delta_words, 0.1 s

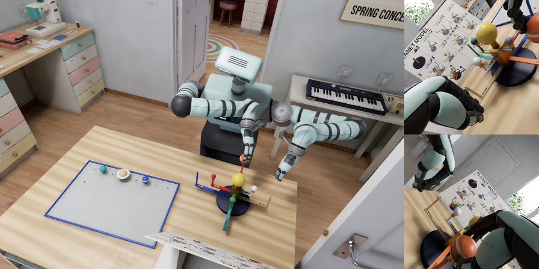R 228 734 690, -8 94 -34, -12 -34 -93, 32, tips 13 16 104, 20 61 106, 5 62 105. L 357 757 608, 0 100 0, 56 0 83, 0, tips 13 -35 104, 20 -42 105, 5 -41 105. Base. Camera 888, 4 67 74, 100 -7 0

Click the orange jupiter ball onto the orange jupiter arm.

R right 1 down 3 tipaway 0 close 15t501513498i499494499m500494498 L right 0 open 1t500497499i499502499m500502499 B500500500
